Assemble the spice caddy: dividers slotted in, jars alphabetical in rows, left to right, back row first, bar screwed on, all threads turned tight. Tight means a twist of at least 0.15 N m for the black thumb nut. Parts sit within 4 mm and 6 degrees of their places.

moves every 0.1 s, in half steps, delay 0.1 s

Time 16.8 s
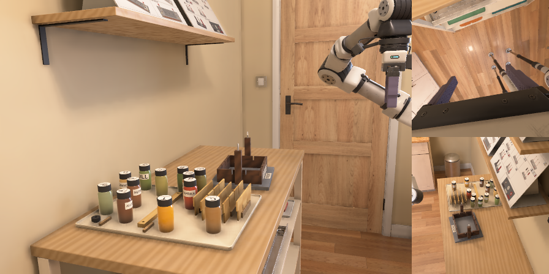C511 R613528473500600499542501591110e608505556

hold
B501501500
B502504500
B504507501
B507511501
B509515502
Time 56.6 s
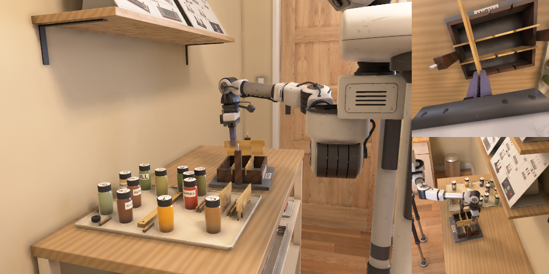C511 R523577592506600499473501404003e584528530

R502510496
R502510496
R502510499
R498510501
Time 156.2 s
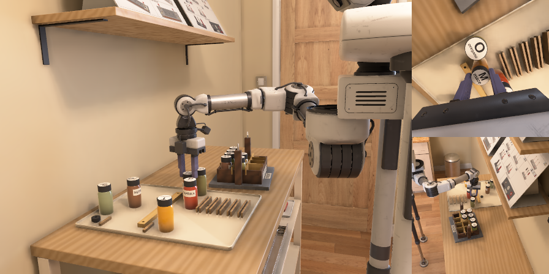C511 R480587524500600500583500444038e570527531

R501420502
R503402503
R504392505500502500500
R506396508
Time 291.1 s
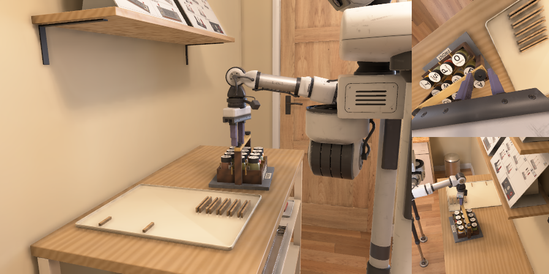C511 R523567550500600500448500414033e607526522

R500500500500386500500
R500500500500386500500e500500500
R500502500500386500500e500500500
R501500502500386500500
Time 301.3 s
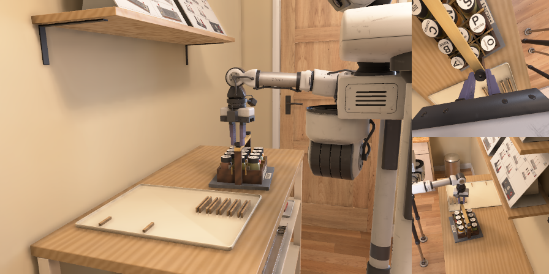C511 R523568550500600500577500436024e607519519

R499500498500614500500e500494497
R499500498500614500500e500500500
R499500498500614500500e500500500
R499500498502614499500e500506503
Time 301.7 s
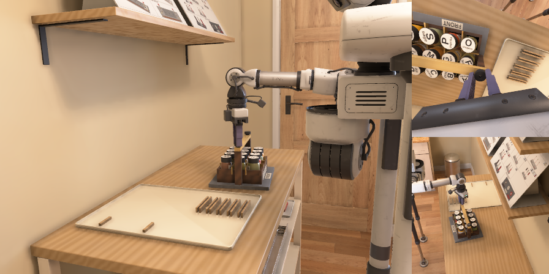C511 R523568550500600500505500400024e607518518

R499500498502614499500
R499500498500614500500e498504501
R499500498500614500500e500500500
R499500498500614500500e501504502
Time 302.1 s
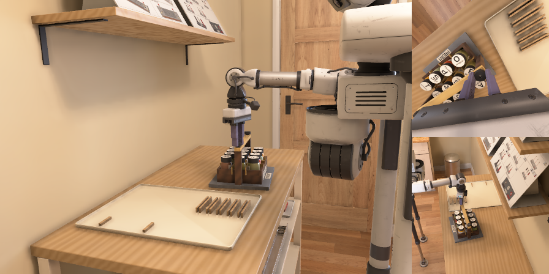C511 R523568550500600500429500429024e607517518

R499500498500614500500e500498500
R499500498500614500500e500506503
R499500498500614500500e498502501
R499500498499614498500e499496498
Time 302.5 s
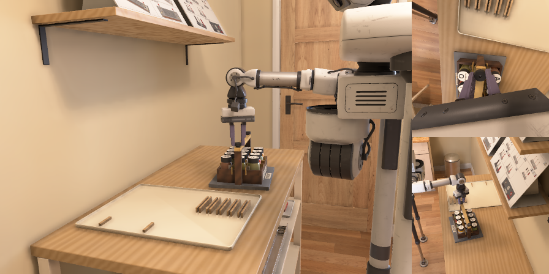C511 R523568550500600500400500505024e608518518

R499500498499614498500e498500501
R499500498500614500500e499494498
R499498498502614499500e498502501
R499498498500614497500e497496500
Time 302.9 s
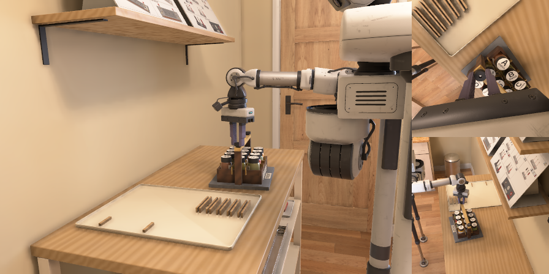C511 R523568550500600500436500577024e608517518

R499498498500608500500e499496498
R499498498500568500500
R499498498500526500500
hold
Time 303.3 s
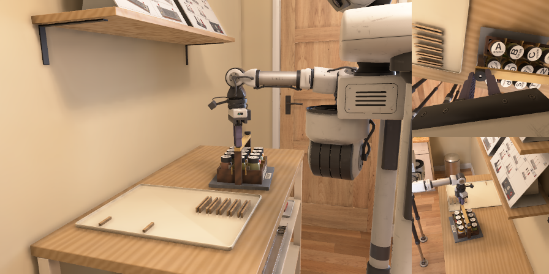C511 R523568550500600500492500600024e607517518

hold
R499498498498498501510
R499498498498498501509
hold
hold
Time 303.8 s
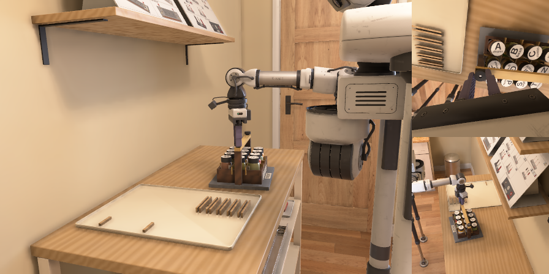C511 R523568550500600500493500600024e607516518

R500500500500492500500
R501500502500454500500
R500500500500412500500
R500500500500390500500
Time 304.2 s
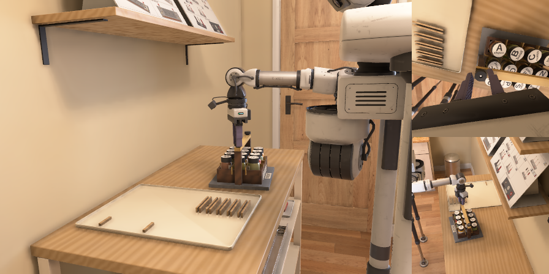C511 R523567550500600500480500598033e607518518

R500500500500386500500e500542516
R500500500500386500500
R501502502500386500500
R501500502500386500500e501504502
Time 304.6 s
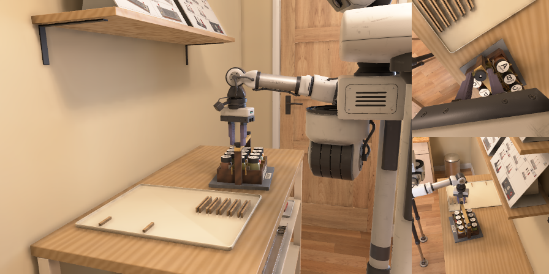C511 R523567549500600500415500552033e607526522

R500500500500386500500
R500500500500386500500e499492498
R499502498498384501500e500494497
R500498500500384500500
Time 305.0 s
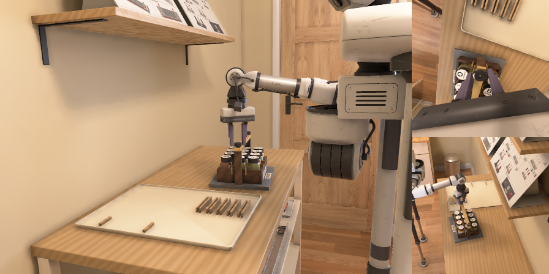C511 R523568550500600500404500472033e607527522

R500500500500386500500e502498499
R500500500498386501500e502498499
R500500500498386501500e501504502
R500500500500386500500e502498499
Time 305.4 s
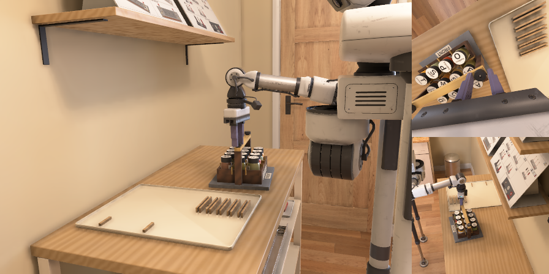C511 R523568550500600500456500410033e607526522

R500500500500386500500
R500500500500386500500e502498499
R500500500498386501500e503496497
R500500500500386500500
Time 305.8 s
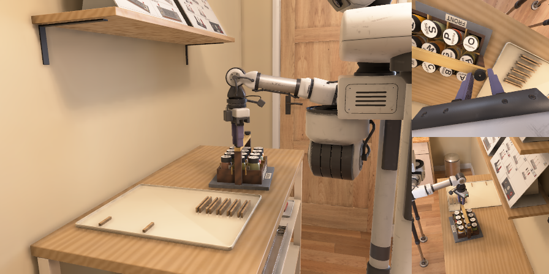C511 R523568550500600500537500407033e607527522

R500500500500386500500e502498499
R500500500500384500500e500492497
R502498499500384500500e498502501
R500500500498386501500e500500500
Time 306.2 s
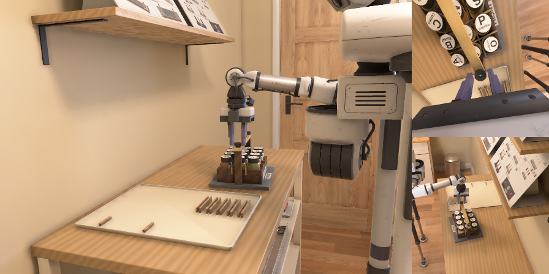C511 R523568550500600500594500465033e607526522

R498500501500386500500
R500500500500386500500e502498499
R500502500500394500500e500492497
R501500502500432500500
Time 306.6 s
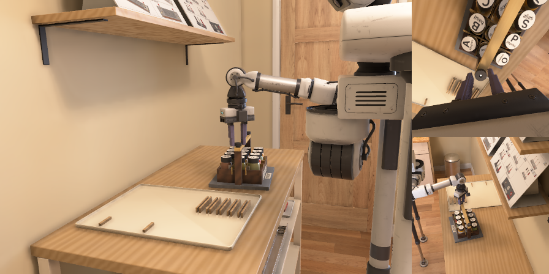C511 R522568549500600500589500546033e607527522

R500500500500474500500
hold
hold
R500500500500500500467
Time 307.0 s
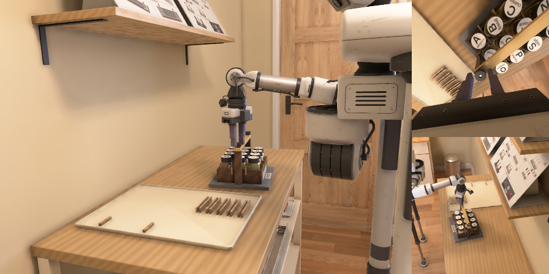C511 R523568550500600500571500571033e607527522

hold
hold
hold
hold
hold
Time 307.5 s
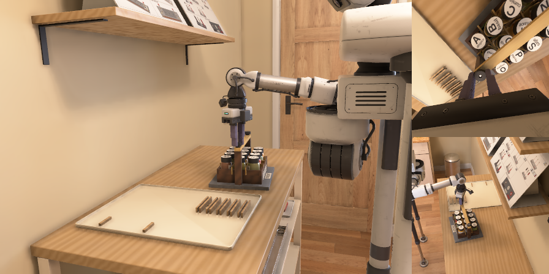C511 R523568550500600500571500571024e607527522

R500500500500526500500
R500500500500570500500
R499500498500602500500
R499500498500612500500e500460484
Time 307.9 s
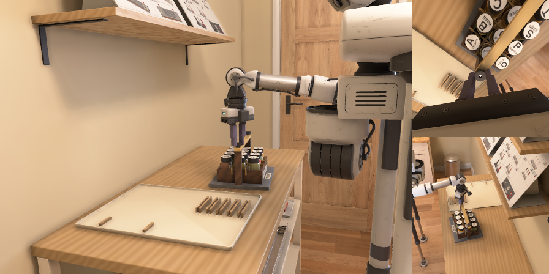C511 R523568550500600500590500544023e607525521

R499500498500614500500
R499500498500614500500e499474490
R499500498500614500500e499494498
R499500498500614500500
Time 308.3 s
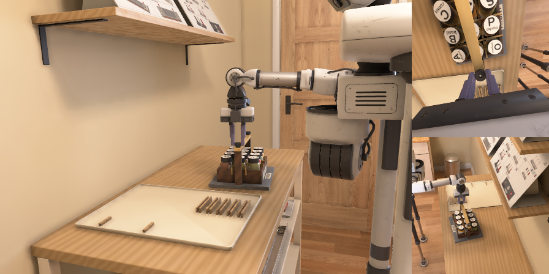C511 R523568550500600500593500464023e607518518

R499500498499614498500e498502501
R499500498499614498500e500504503
R499500498500614500500e499512506
R499500498500614500500
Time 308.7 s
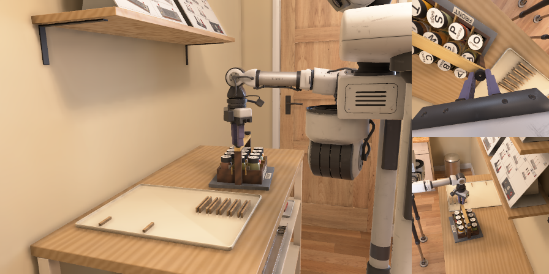C511 R523568550500600500536500407023e607518518

R499500498500614500500e501504502
R499500498500614500500e500500500
R499500498500614500500e500500500
R500500497500614500500e500502500
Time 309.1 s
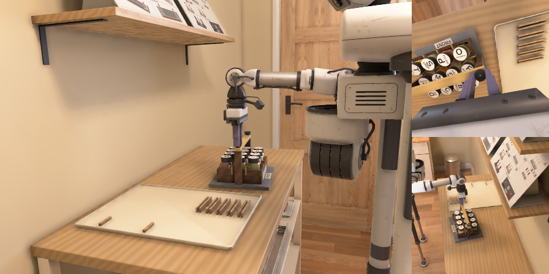C511 R523568550500600500455500411023e607518518

R500500497500614500500e500506503
R500500497499614498500e500506503
R500500497499616498500e497494500
R499500498499616498500e498502501
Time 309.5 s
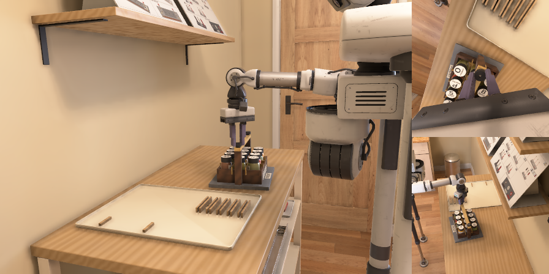C511 R523568550500600500404500473023e608518519

R499502498502614499500
R500502500502614499500e500502500
R500502500500614500500e501504502
R500502500500614500500e499512506
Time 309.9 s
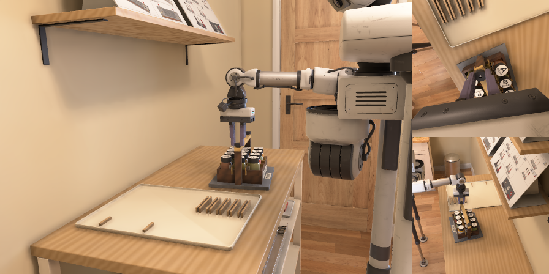C511 R523568550500600500416500554022e607517518

R500502500500614500500e498502501
R500502500500614500500e499488496
R500502500500590500500e499494498
R500502500500546500500
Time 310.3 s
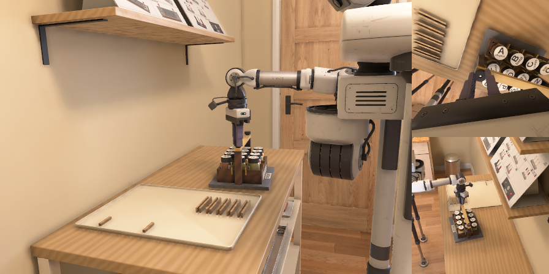C511 R523568550500600500481500598022e607517518

hold
hold
R502502499500500500511
hold
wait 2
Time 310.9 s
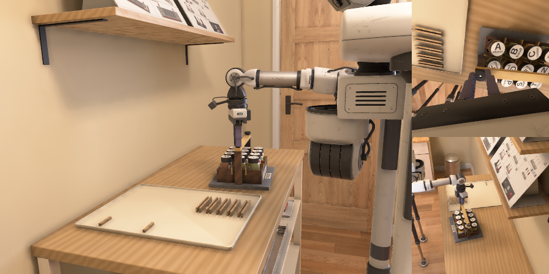C511 R523568550500600500493500600022e607517518

R500500500
hold
R500500500500492500500
R500500500500452500500
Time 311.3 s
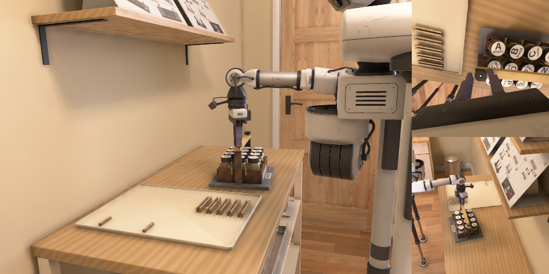C511 R523568550500600500493500600033e608517518

R500500500500410500500
R500500500500390500500
R500500500500386500500
R500500500500386500500
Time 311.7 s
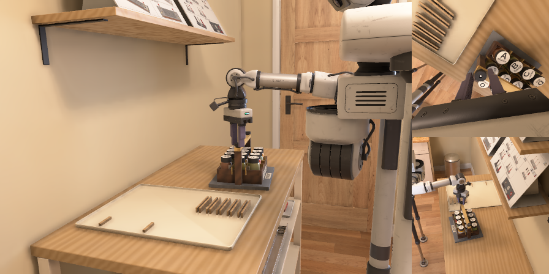C511 R523568550500600500443500582033e608522520

R500500500500386500500
R500500500500386500500e495506504
R500500500500386500500
R500500500500386500500e499494498
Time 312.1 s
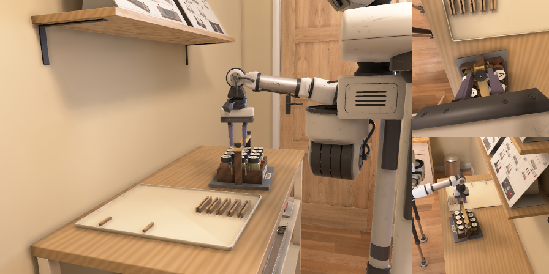C511 R523568550500600500401500513033e607527522

R500502500500386500500e499494498
R500500500500386500500
R500500500498386501500e500500500
R500500500498386501500
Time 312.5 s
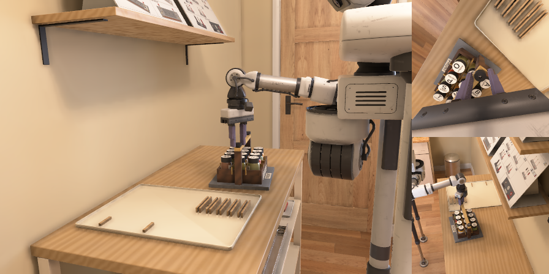C511 R523568549500600500424500435033e607527522

R500498500500386500500e498502501
R500500500500386500500e500492497
R500500500500386500500
R500500500500386500500e500500500
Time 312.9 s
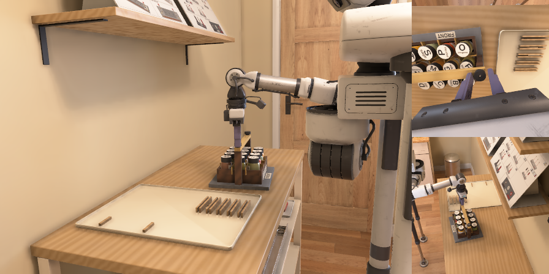C511 R523568550500600500496500400033e607526522

R500500500498384501500e502496499
R500500500500386500500
R500500500500386500500e502498499
R500500500500386500500e499496498
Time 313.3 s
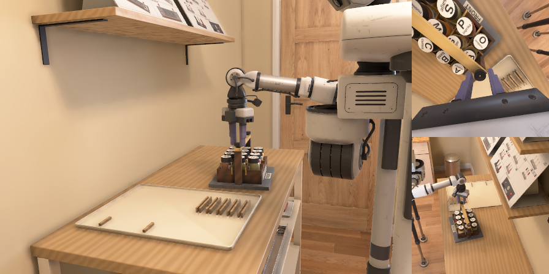C511 R523568550500600500572500430033e607527522

R500498500500386500500e500502500
R500502500498386501500e500500500
R500502500500392500500
R500500500500432500500
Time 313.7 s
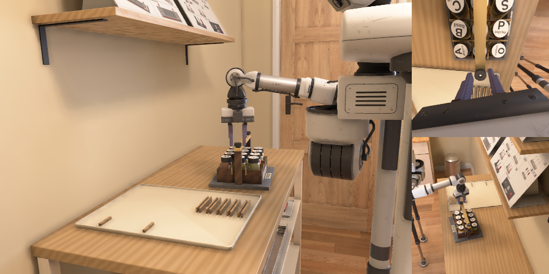C511 R523568549500600500600500506033e607527522

R500500500500474500500
hold
hold
R500500500500500500467
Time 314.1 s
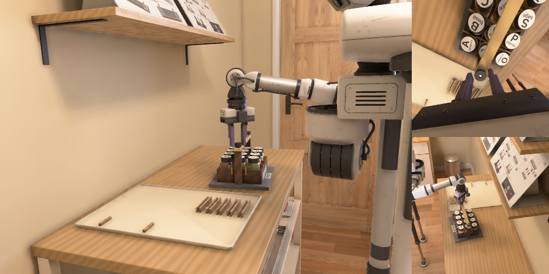C511 R523568550500600500593500536033e607528522

Re499492498
hold
hold
hold
hold
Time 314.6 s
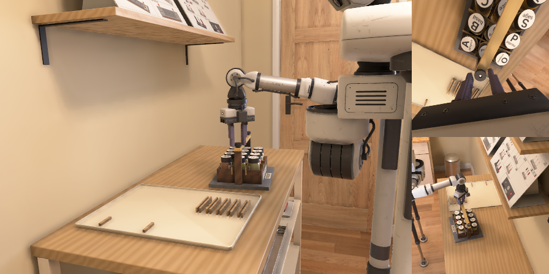C511 R523568550500600500593500536033e607527522

hold
hold
R500500500500508500500
R500500500500546500500
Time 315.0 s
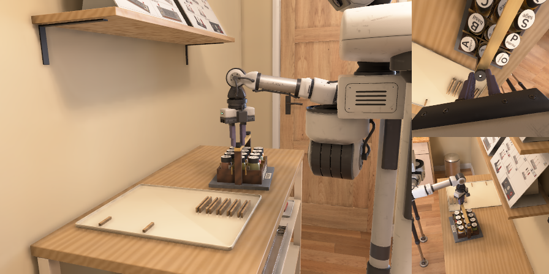C511 R523568550500600500593500536024e607527522

R500500500500588500500
R500500500500610500500
R500500500500614500500
R500500500500614500500
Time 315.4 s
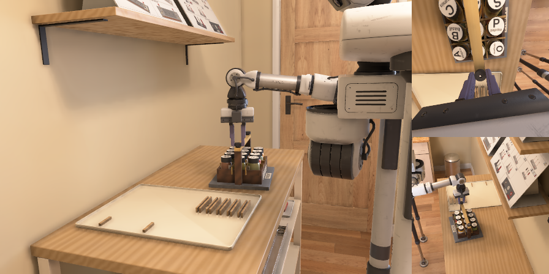C511 R523568550500600500597500474024e608523521

R500500500500614500500
R500500500499614498500e499490496
R500500500499614498500
R500500500500616500500e498502501
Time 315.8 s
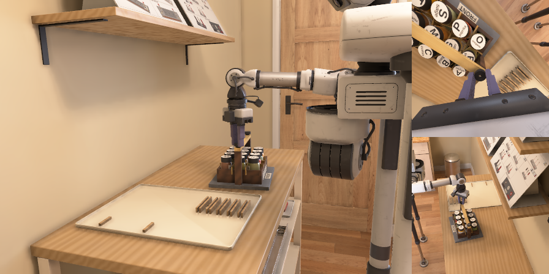C511 R523568550500600500546500411024e607518519

R500500500502616499500e500498500
R500500500502614499500e501510504
R500500497500614500500
R500500497500614500500e500500500
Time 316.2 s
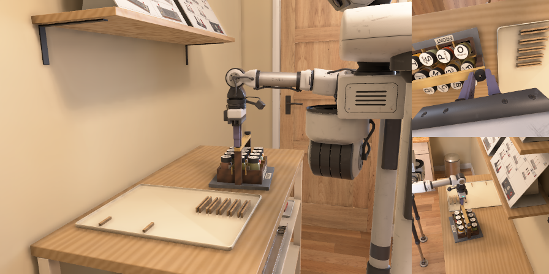C511 R523568550500600500465500407024e607518519

R500500497500614500500e498502501
R500500497499614498500e499498498
R500500497499614498500e498502501
R500500497499614498500e498500501
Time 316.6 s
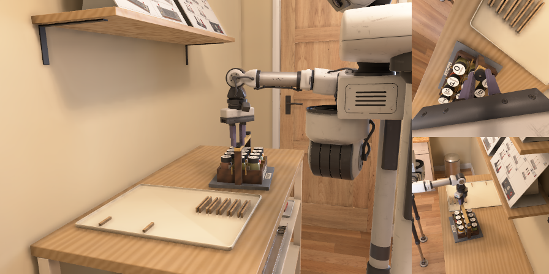C511 R523568550500600500407500463024e608518518

R500500497500614500500e500504503
R499500498502614499500e499494498
R499500498499614498500e498502501
R499500498499614498500e497498500
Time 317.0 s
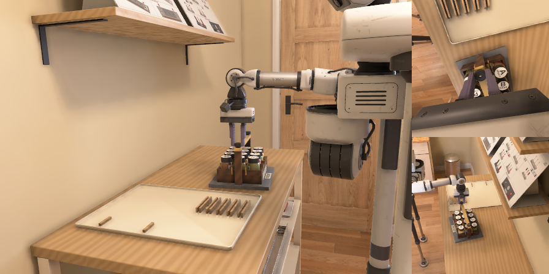C511 R523568550500600501410500544024e608518518

R500500500500610500500e500500500
R500500500500584500500e503508503
R500500500500556500500
R500500500500478500500e500494497
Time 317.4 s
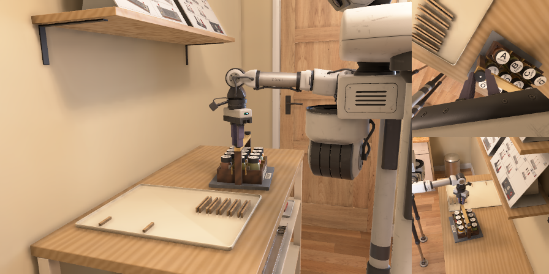C511 R522568550500600500458500591023e607518519

hold
hold
hold
hold
R500500500500508500500
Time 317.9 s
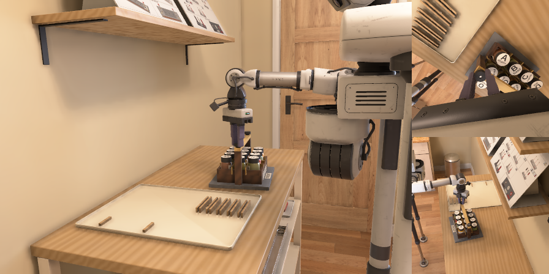C511 R523568550500600500446500584022e607517518

R500500500500514500500
R500500500500514500500
hold
hold
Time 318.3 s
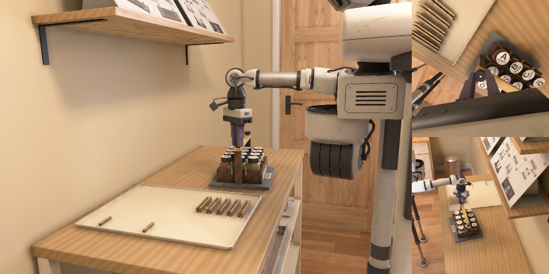C511 R522568550500600500451500587022e607517518

R500500500500502500511
hold
hold
hold
hold
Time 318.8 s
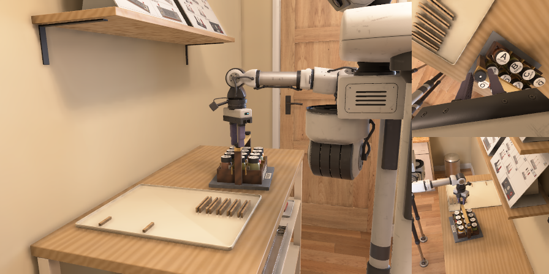C511 R523568550500600500452500588033e607517518

hold
R500482500
R503462503e497504503
R510446515e496514508
R517444530e494504505
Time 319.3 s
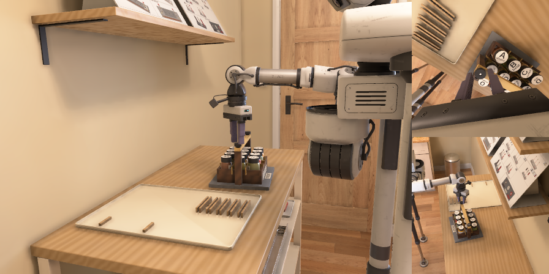C511 R523564550500600500452500588033e607516518

R527448551e494492499
R534456566
R538462570
R535468564
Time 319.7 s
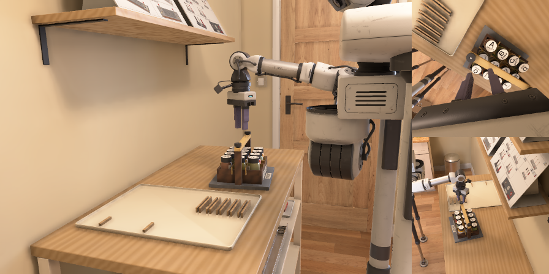C511 R528553560500600500452500588033e606516519

R528476549
R518484534
R508494516
R502498506
